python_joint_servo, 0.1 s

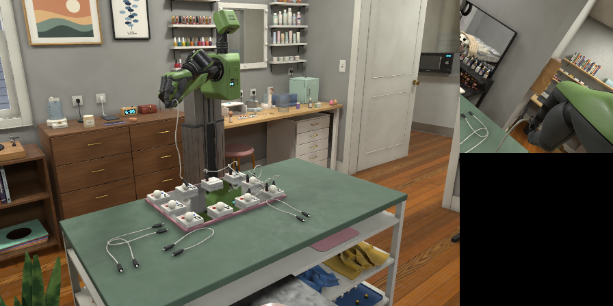R joints 37 69 86 -103 60, 413 -715 1217, 1 -44 -90, -7 -90 44, 0, tips 14 35 124, 16 57 126, 7 44 66, -10 42 59. Torso joints 732. Base. Camera 1378 -1556 1415, -61 74 -29, 77 63 -2
arm.servo_j([0.639, 1.202, 1.495, -1.794, 1.043])
arm.gripper.move(0.000)
arm.move_thumb(0.014, 0.035, 0.124)
arm.move_index(0.016, 0.057, 0.126)
arm.move_middle(0.007, 0.044, 0.066)
arm.move_ring(-0.010, 0.042, 0.059)
torso.move(0.732)
base.move(0.000, 0.000, 0.000)

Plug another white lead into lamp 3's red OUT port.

arm.servo_j([0.573, 1.151, 1.456, -1.788, 1.034])
arm.move_thumb(0.015, 0.043, 0.122)
arm.move_index(0.017, 0.050, 0.124)
arm.move_middle(0.007, 0.044, 0.065)
